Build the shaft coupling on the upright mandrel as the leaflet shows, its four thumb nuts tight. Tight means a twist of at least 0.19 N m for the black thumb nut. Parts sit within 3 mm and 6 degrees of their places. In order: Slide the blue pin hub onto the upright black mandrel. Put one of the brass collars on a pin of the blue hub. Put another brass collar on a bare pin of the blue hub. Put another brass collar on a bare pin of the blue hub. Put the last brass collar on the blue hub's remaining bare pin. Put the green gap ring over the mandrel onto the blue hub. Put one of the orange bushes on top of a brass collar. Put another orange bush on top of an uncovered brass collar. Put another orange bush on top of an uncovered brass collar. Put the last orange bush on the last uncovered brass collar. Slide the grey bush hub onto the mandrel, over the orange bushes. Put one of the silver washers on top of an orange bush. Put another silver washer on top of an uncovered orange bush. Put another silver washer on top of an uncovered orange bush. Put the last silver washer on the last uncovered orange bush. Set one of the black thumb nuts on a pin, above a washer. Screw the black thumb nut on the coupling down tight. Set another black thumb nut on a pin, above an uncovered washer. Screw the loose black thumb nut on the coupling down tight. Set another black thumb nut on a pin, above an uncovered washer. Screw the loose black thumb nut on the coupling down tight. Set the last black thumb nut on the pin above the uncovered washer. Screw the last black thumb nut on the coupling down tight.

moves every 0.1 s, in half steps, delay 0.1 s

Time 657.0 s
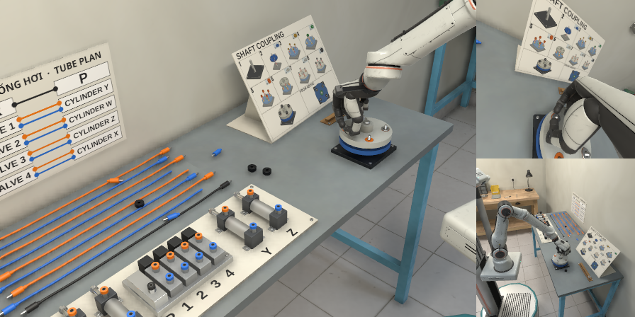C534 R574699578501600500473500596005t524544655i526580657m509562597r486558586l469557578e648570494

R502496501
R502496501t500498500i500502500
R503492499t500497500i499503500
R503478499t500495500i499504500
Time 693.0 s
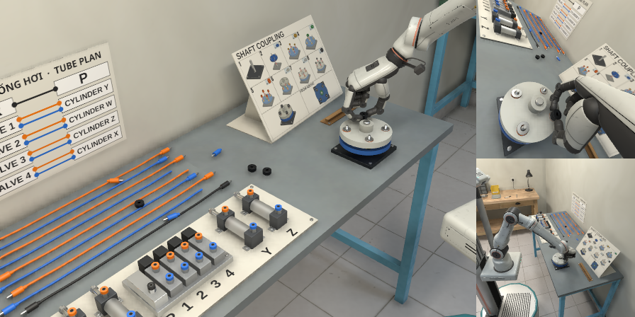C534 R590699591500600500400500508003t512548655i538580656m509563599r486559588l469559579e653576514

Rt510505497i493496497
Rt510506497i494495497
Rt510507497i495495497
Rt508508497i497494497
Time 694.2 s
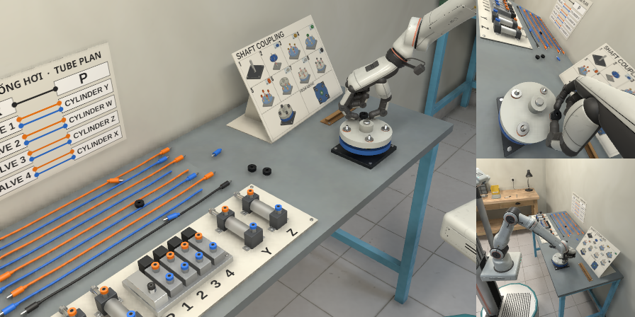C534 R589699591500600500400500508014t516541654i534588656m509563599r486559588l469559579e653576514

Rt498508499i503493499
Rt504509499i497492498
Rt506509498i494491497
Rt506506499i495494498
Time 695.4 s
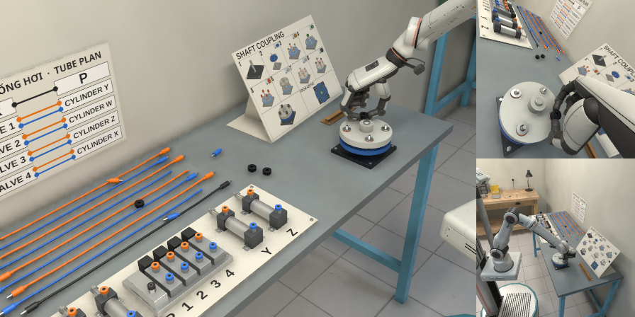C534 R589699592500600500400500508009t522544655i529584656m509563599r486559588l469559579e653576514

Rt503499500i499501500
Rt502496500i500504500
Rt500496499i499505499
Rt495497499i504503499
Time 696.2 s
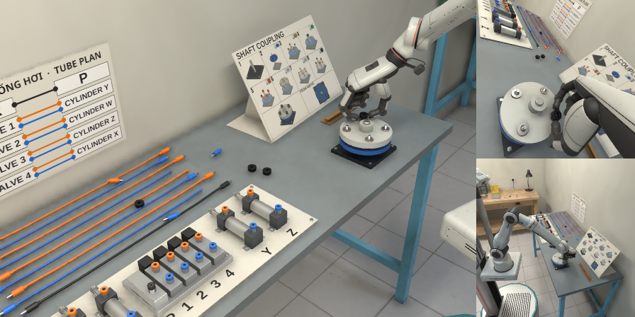C534 R589699591500600500400500508013t515541654i535588656m509563599r486559588l469559579e653576514

Rt501508499i498492499
Rt506509499i495491498
Rt507507499i495493498
hold
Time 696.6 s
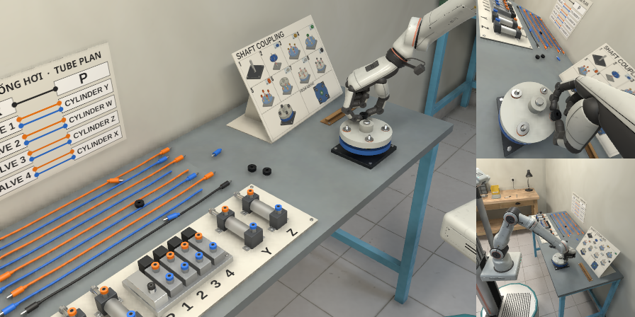C534 R590699591500600500400500508002t511548654i539580656m509563599r486559588l469559579e653576514

Rt507505498i495496497
Rt508504498i494496497
Rt510504497i494496497
Rt511505497i494496497
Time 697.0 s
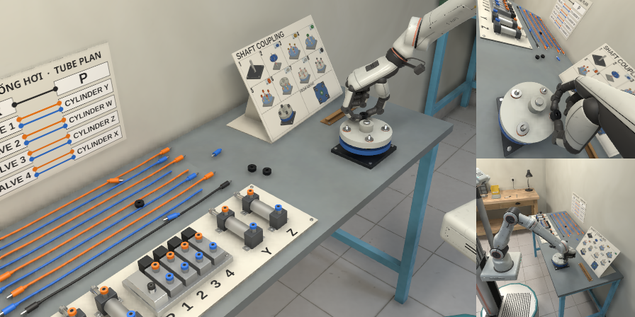C534 R590699591500600500400500508004t513547655i536582656m509563599r486559588l469559579e653576514

Rt511506497i494495497
Rt510507497i494495497
Rt508508497
Rt504500499i497500499
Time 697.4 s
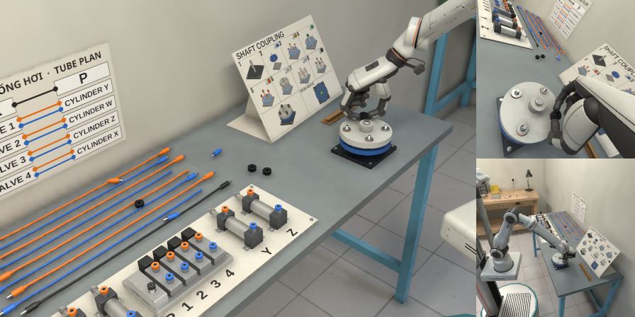C534 R589699591500600500400500508009t524544655i527585656m509563599r486559588l469559579e653576514

Rt502497499i499503499
Rt501496499i499504499
Rt498497500i502503500
Rt492499500i508501500
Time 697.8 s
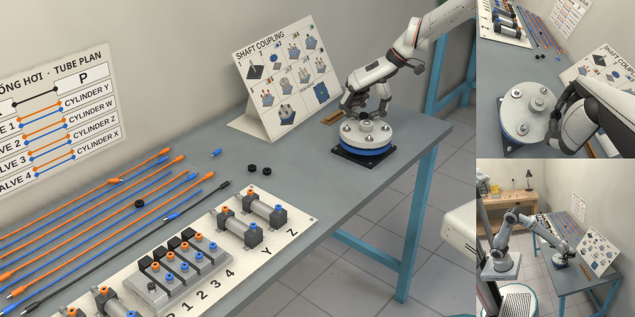C534 R589699591500600500400500508014t526540654i525589655m509563599r486559588l469559579e653576514

Rt485503500i513497500
Rt485506500i514494500
Rt491507500i508494500
Rt499508499i501493499
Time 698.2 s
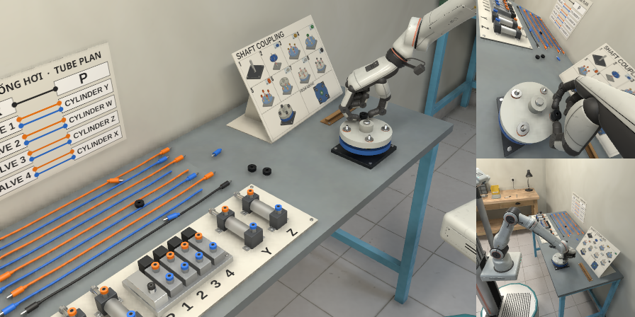C534 R589699591500600500400500508011t512542654i538586656m509563599r486559588l469559579e653576514

Rt505509499i496492498
Rt506509498i495491497
Rt507506499i496494498
Rt507505498i496496497
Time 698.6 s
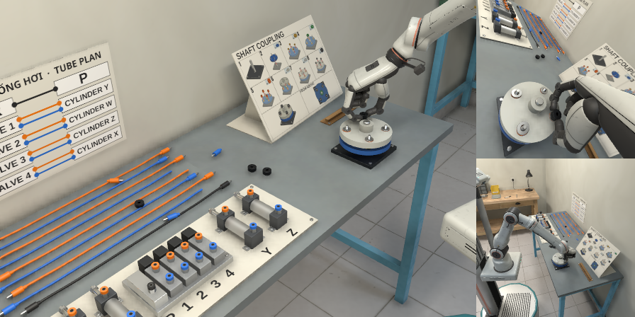C534 R590699591500600500400500508001t511549654i539579655m509563599r486559588l469559579e653576514

Rt508504498i494496497
Rt509504497i494497497
Rt510504497i493496497
Rt510505497i493496497
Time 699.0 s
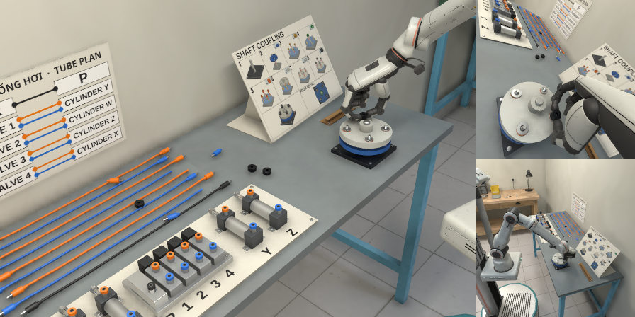C534 R589699592500600500400500508006t516546655i534582656m509563599r486559588l469559579e653576514

Rt510506497i494495497
Rt509507497i496494497
Rt507508497
Rt503499500i498502500
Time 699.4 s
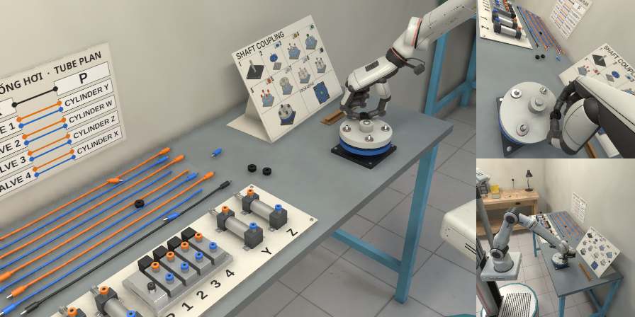C534 R589699591500600500400500508009t525543654i526585656m509563599r486559588l469559579e653576514

Rt502496500i499505500
Rt500496500i500505500
Rt494497500i505502500
Rt487501500i511498500
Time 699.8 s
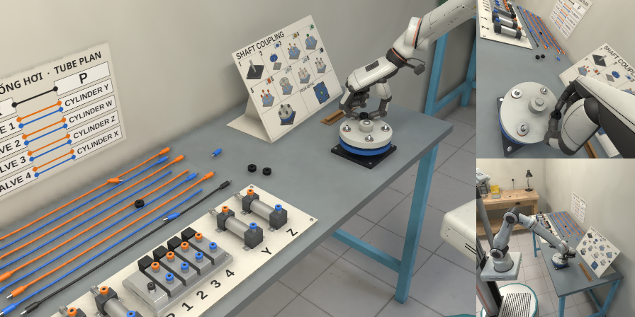C534 R590699591500600500400500508015t526540654i525590656m509563599r486559588l469559579e653576514

Rt484505500i515495500
Rt488507499i511494499
Rt496508499i504493499
Rt503509499i497492498
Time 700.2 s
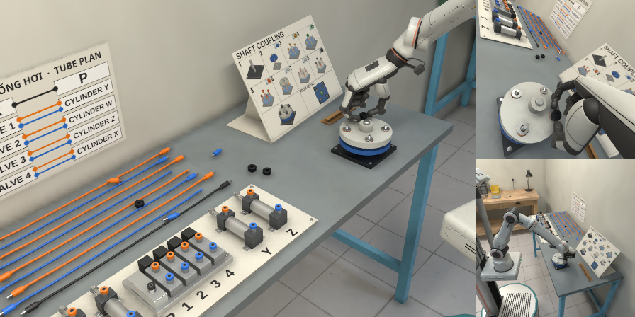C534 R589699591500600500400500508007t509545654i541584656m509563599r486559588l469559579e653576514

Rt506509499i495491498
Rt507506499i496494498
R501500498i496495497
Rt508505498i495496497
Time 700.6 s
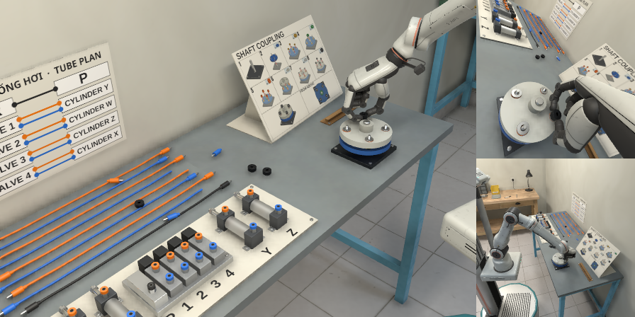C534 R590699591500600500400500508002t511548655i539580656m509563599r486559588l469559579e653576514

Rt509505497i494496497
Rt510505497i493496497
Rt510505497i493496497
Rt510506497i493495497
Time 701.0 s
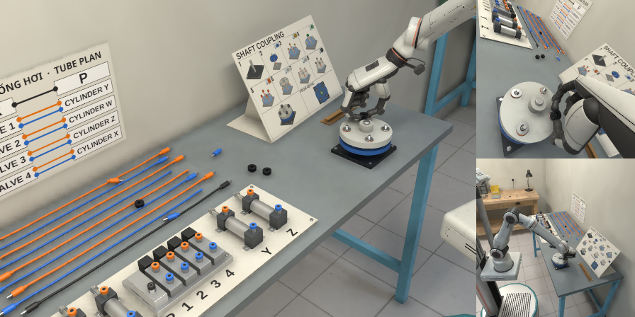C534 R589699592500600500400500508007t517545655i533583656m509563599r486559588l469559579e653576514

Rt509507497i495494497
Rt508508497
Rt504500500i499501500
Rt502497500i499504500
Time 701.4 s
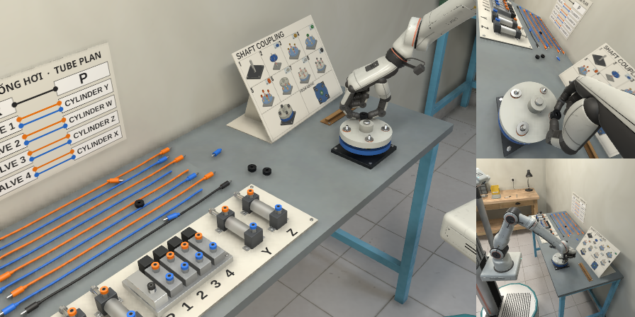C534 R589699592500600500400500508009t524544654i526585656m509563599r486559588l469559579e653576515

Rt501496500i499505500
Rt497497499i503503499
Rt490500500i509500500
Rt485504500i514496500
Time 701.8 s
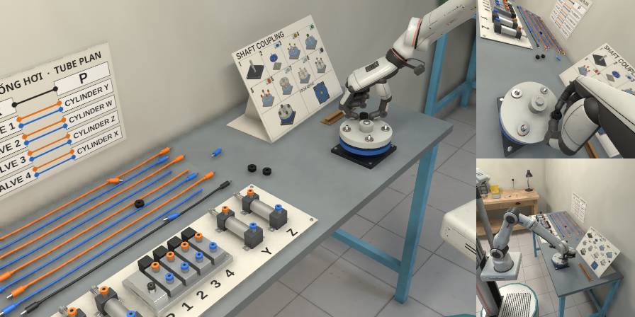C534 R589699591500600500400500508015t526540654i526589656m509563599r486559588l469559579e653576514

Rt486506500i513494500
Rt493507499i507494499
Rt500508499i499493499
Rt505509499i495491498
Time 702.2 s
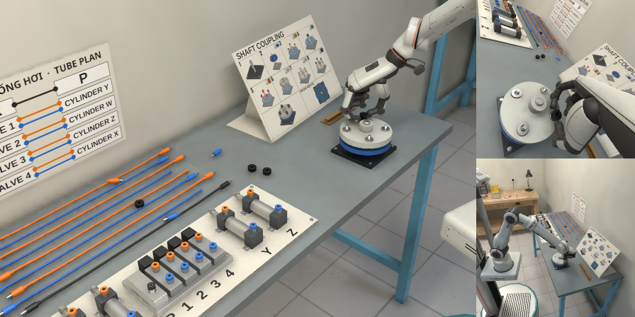C534 R589699591500600500400500508005t510546654i541583655m509563599r486559588l469559579e653576514

Rt507507499i495492498
Ri496494498
Rt507505498i495495497
Rt508505498i494496497
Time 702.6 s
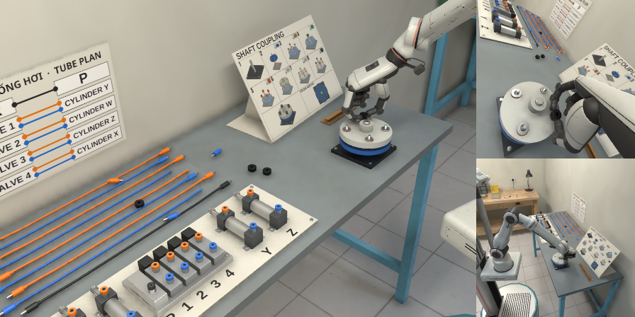C534 R590699591500600500400500508002t512548655i538580656m509563599r486559588l469559579e653576514

Rt509504497i493496496
Rt510505497i493496497
Rt511506497i494495497
Rt511507497i495494497
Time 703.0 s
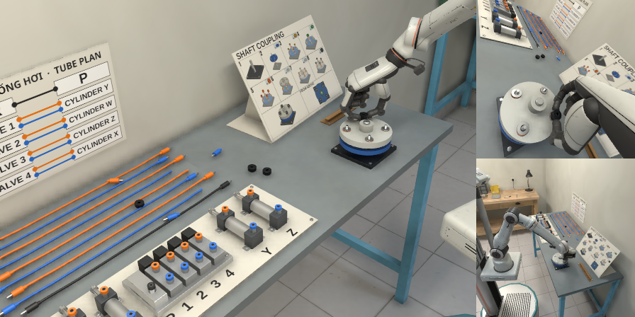C534 R589699591500600500400500508008t518544655i531584656m509563599r486559588l469559579e653576514

hold
Rt504500499i497500499
Rt503498499i499503499
Rt502496499i499505499
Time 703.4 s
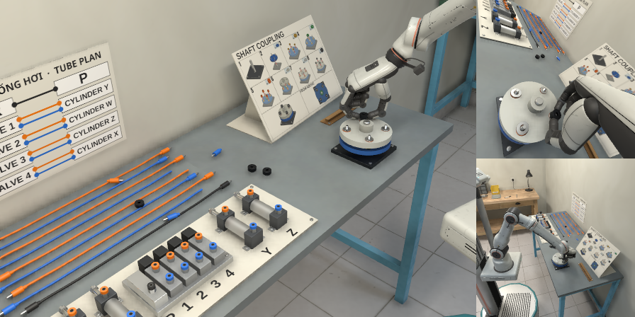C534 R589699592500600500400500508010t525543655i525586656m509563599r486559588l469559579e653576515

Rt499497500i501503500
Rt492499500i506501500
Rt486502500i512497500
Rt485506500i515495500
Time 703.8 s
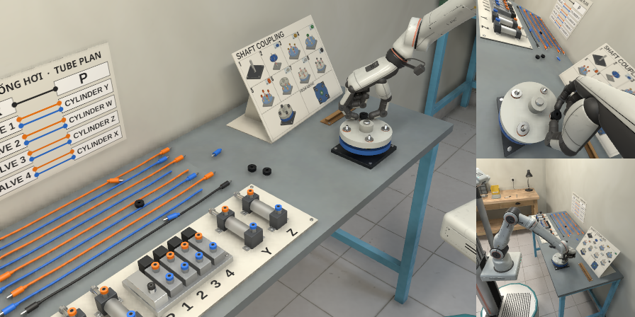C534 R589699591500600500400500508014t519540654i532589656m509563599r486559588l469559579e653576514

Rt490506500i510494500
Rt497507499i502493499
Rt503509499i496491498
Rt506509498i495491497
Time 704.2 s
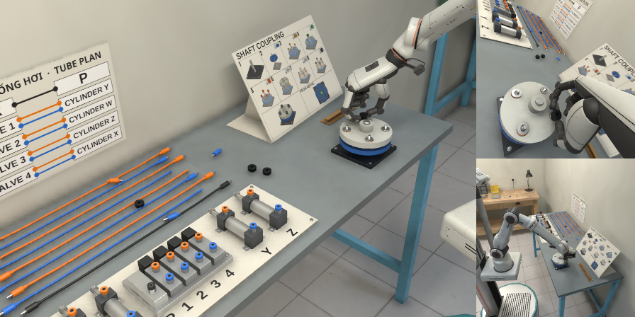C534 R590699591500600500400500508002t510548654i539580655m509563599r486559588l469559579e653576514

Rt507506499i496494498
Ri496496497
Rt508504498i495496497
Rt509504497i494496497
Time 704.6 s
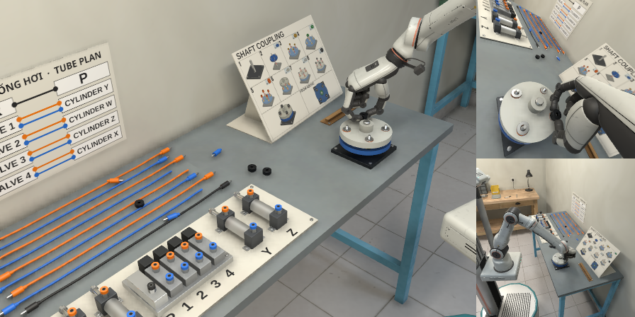C534 R590699591500600500400500508002t512548655i538580656m509563599r486559588l469559579e653576514

Rt510504497i493496497
Rt511505497i493496497
Rt510506497i493495497
Rt509507497
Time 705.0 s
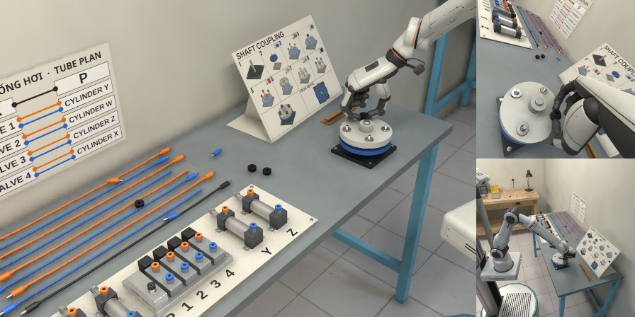C534 R589699591500600500400500508009t521544655i529584656m509563599r486559588l469559579e653576514

Rt508508497
Rt504499500i499501500
Rt502496500i499505500
hold
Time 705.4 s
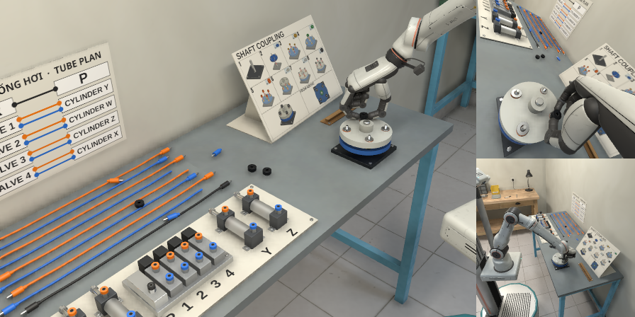C534 R589699591500600500400500508011t527542655i526586656m509563599r486559588l469559579e653576514

Rt495497499i504503499
Rt488501500i510499500
Rt484505500i514495500
Rt486506500i512494500
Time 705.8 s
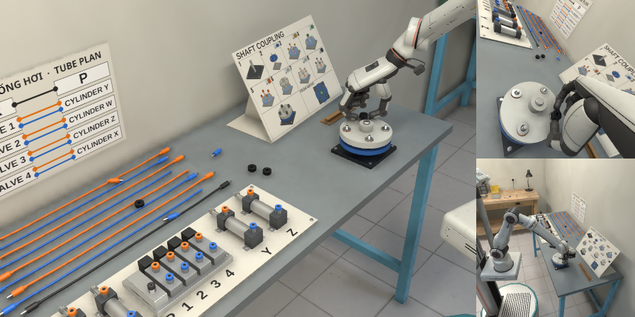C534 R589699591500600500400500508013t516541654i535588656m509563599r486559588l469559579e653576514

Rt494507499i505493499
Rt502508499i499492498
Rt506510498i495491497
Rt507507499i495494498
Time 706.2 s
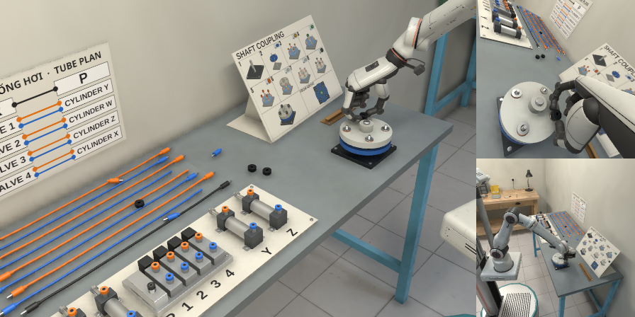C534 R590699591500600500400500508002t510548654i539579655m509563599r486559588l469559579e653576514

hold
Rt507505498i495496498
Rt508504497i494496497
Rt510504497i494496497
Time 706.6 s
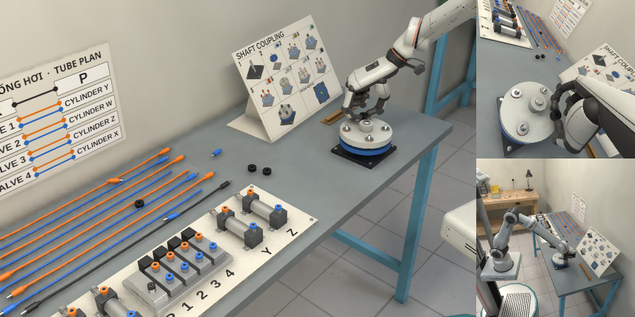C534 R590699591500600500400500508004t513547655i536581656m509563599r486559588l469559579e653576514

Rt511505497i494496497
Rt510506497i494495497
Rt509507497i494495497
Rt508507497
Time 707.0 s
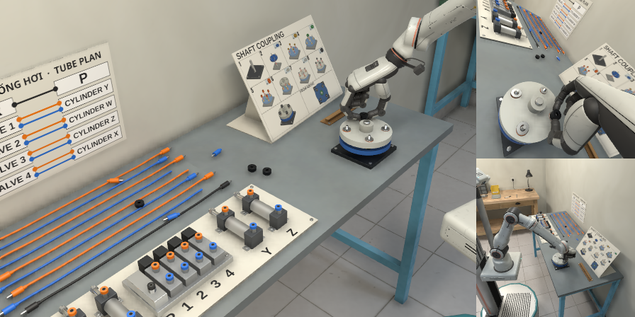C534 R589699592500600500400500508009t522544654i527585656m509563599r486559588l469559579e653576515

Rt505500500i498501500
Rt503497500i499503500
Rt501496500i499505500
Rt498497499i502503499
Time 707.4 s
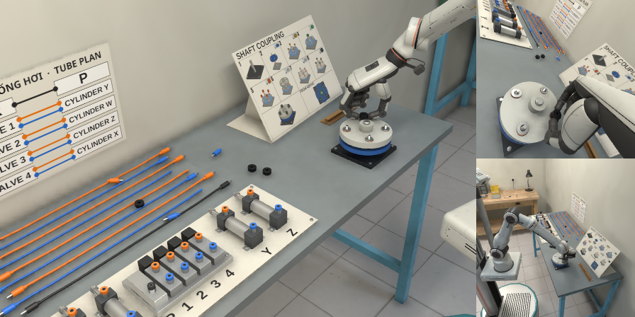C534 R590699591500600500400500508013t527541655i525588656m509563599r486559588l469559579e653576514

Rt491499500i508501500
Rt485503500i513497500
Rt485506500i514494500
Rt491507500i508494500
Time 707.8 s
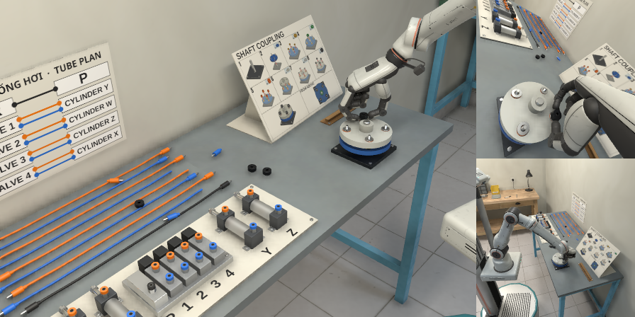C534 R589699591500600500400500508013t515541654i536588656m509563599r486559588l469559579e653576514

Rt499508499i501493499
Rt505509499i496491498
Rt506509498i495491497
Rt507506498i496494497
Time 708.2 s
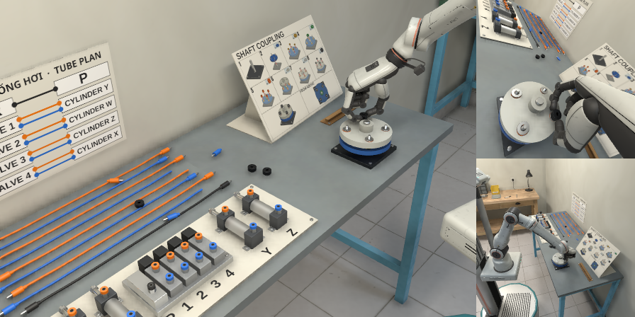C534 R590699591500600500400500508002t511548655i539580656m509563599r486559588l469559579e653576514

Rt507505498i495496497
R501500498t508504497i494496497
Rt509504497i493496497
Rt510505497i493496497
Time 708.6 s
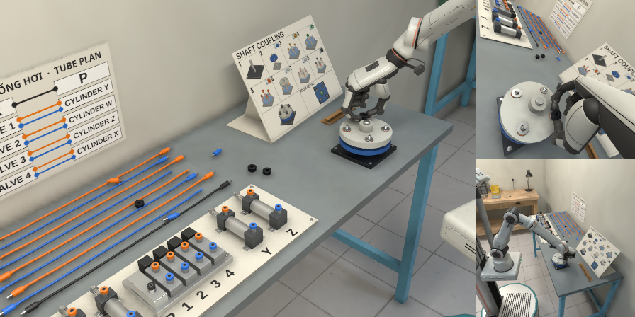C534 R589699591500600500400500508006t515546654i535582656m509563599r486559588l469559579e653576514

Rt510506497i493496497
Rt510507497i495495497
Rt508507497i496494497
Rt507508497
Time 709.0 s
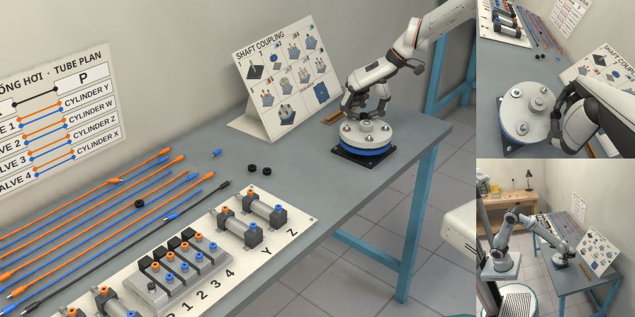C534 R589699592500600500400500508009t524544654i527585656m509563599r486559588l469559579e653576515

Rt503499500i499502500
Rt502496500i500505500
Rt500496500
Rt494497500i505502500
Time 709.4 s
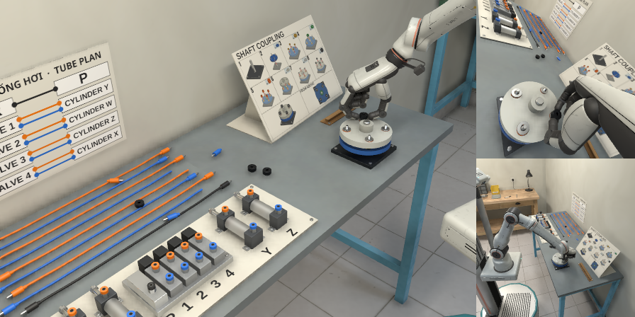C534 R590699591500600500400500508013t527541654i525588656m509563599r486559588l469559579e653576515

Rt487501500i511498500
Rt484505500i514495500
Rt488507499i511494499
Rt496507499i504493499
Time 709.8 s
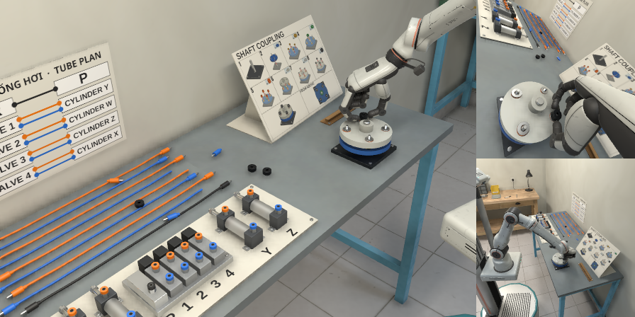C534 R589699591500600500400500508011t512543654i538586656m509563599r486559588l469559579e653576514

Rt503508499i498492498
Rt506509499i495491498
Rt506507499i495494498
Rt506506498
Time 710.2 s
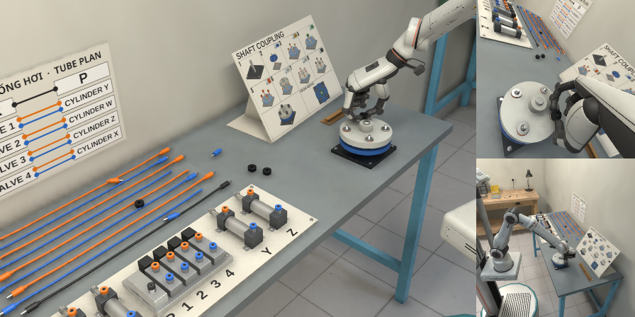C534 R590699591500600500400500508002t511548655i539580656m509563599r486559588l469559579e653576514

Rt508505498i495496497
Rt509504498i494496497
Rt510504497i493496496
Rt510505497i493496497
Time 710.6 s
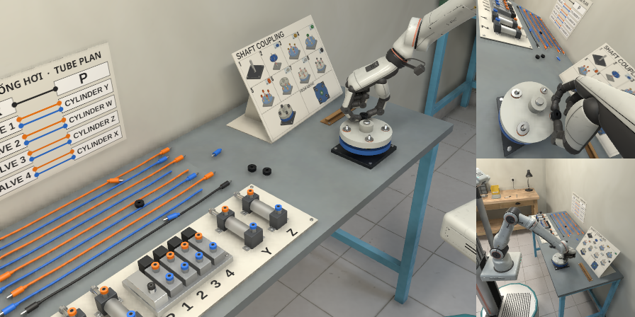C534 R590699591500600500400500508005t515546655i535582656m509563599r486559588l469559579e653576514

Rt511506497i494495497
Rt509507497i495494497
Rt507508497
Rt503500500i498501500
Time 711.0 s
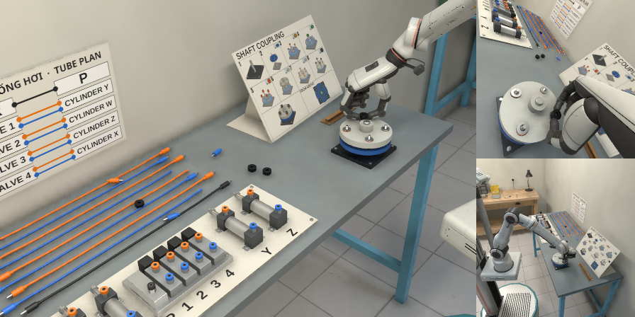C534 R589699592500600500400500508009t525544655i526585656m509563599r486559588l469559579e653576515

Rt502497500i499504500
Rt501496499i499505499
Rt497497499i503503499
Rt490500500i509500500
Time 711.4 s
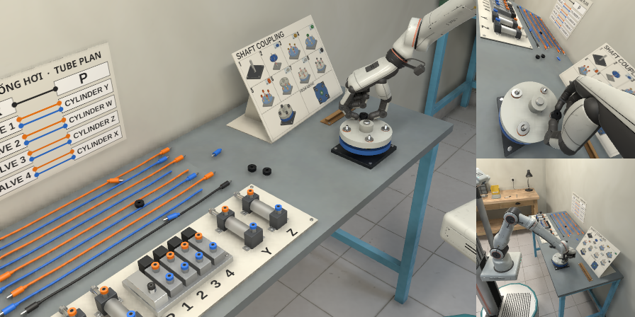C534 R590699591500600500400500508015t526540654i525590655m509563599r486559588l469559579e653576514

Rt485504500i514496500
Rt486506500i513494500
Rt493507500i507493500
Rt500508499i500492499
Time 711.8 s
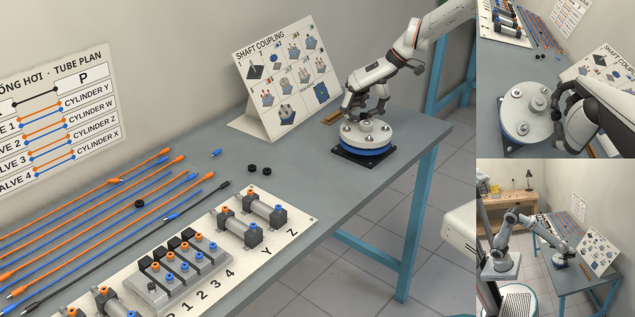C534 R589699591500600500400500508007t509545654i541584656m509563599r486559588l469559579e653576514

Rt505509498i495491497
Rt507507498i495493497
Ri495495498
Rt507505498
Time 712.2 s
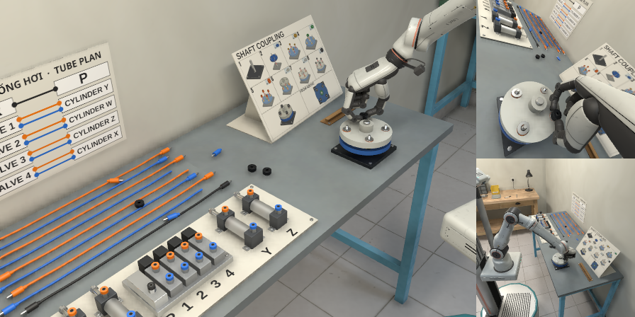C534 R590699591500600500400500508002t512549654i538580656m509563599r486559588l469559579e653576514

Rt508504498i495496497
Rt509504498i494496497
Rt510505497i493496496
Rt511505497i493496497
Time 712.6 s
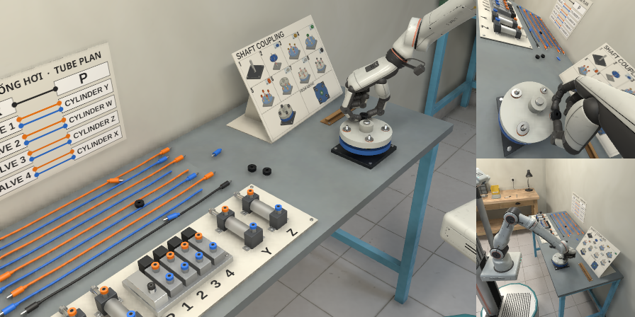C534 R589699591500600500400500508006t516546655i534583656m509563599r486559588l469559579e653576515

Rt510506497i494495497
Rt509507497
Rt504500500i497500500
Rt503498500i499502500
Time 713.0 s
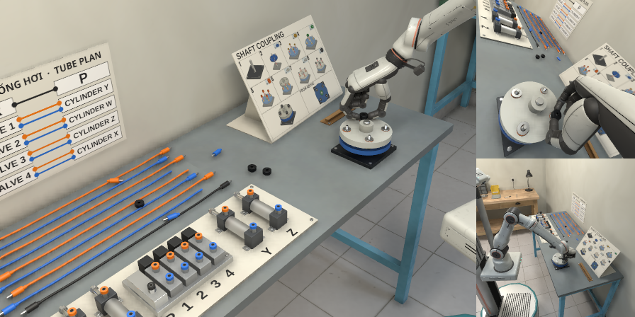C534 R589699592500600500400500508010t525543655i526585656m509563599r486559588l469559579e653576515

Rt501496499i499505499
Rt499497499i501503499
Rt492499500i506501500
Rt486503500i512497500
